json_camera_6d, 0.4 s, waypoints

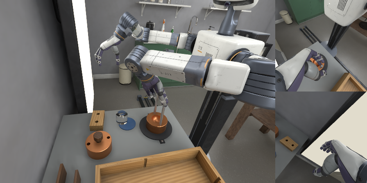R -153 -152 723, -7 84 54, -97 7 -23, 77, tips 15 1 125, 21 92 126, 4 94 125, -12 94 122, -28 96 107. L 112 45 570, 42 90 11, -14 19 -97, 22, tips 15 -28 124, 23 -65 125, 6 -65 125, -10 -40 66, -22 -39 59. Camera 529, 7 -84 -54
{"right": {"position": [-0.153, -0.152, 0.723], "rotation": [0.232, 0.536, -0.812, -0.970, 0.071, -0.231], "gripper": 0.077, "thumb": [0.015, 0.001, 0.125], "index": [0.021, 0.092, 0.126], "middle": [0.004, 0.094, 0.125], "ring": [-0.012, 0.094, 0.122], "little": [-0.028, 0.096, 0.107]}, "left": {"position": [0.112, 0.045, 0.570], "rotation": [0.895, -0.397, -0.205, -0.140, 0.187, -0.972], "gripper": 0.022, "thumb": [0.015, -0.028, 0.124], "index": [0.023, -0.065, 0.125], "middle": [0.006, -0.065, 0.125], "ring": [-0.010, -0.040, 0.066], "little": [-0.022, -0.039, 0.059]}}

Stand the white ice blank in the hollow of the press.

{"right": {"position": [-0.116, -0.050, 0.691], "rotation": [0.279, 0.531, -0.800, -0.958, 0.097, -0.269], "gripper": 0.064, "thumb": [0.015, 0.009, 0.125], "index": [0.021, 0.090, 0.126], "middle": [0.004, 0.091, 0.125], "ring": [-0.013, 0.090, 0.122], "little": [-0.027, 0.091, 0.108]}, "left": {"position": [0.094, 0.033, 0.490], "rotation": [0.944, -0.320, 0.085, 0.200, 0.347, -0.916], "gripper": 0.022, "thumb": [0.015, -0.028, 0.124], "index": [0.023, -0.065, 0.125], "middle": [0.006, -0.065, 0.125], "ring": [-0.010, -0.040, 0.065], "little": [-0.021, -0.039, 0.059]}}
